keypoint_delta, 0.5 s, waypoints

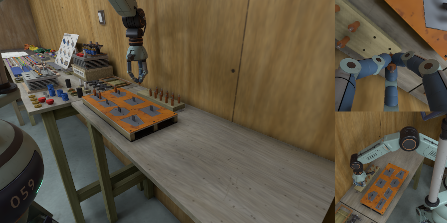R -134 236 866, 0 100 1, -79 0 61, 3, tips 0 -8 145, 8 5 146, -9 5 146. Base. Camera 289, -1 42 91, 100 2 0

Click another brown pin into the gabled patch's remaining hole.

R435501431526501477471500520t500528479i466480465m535480466
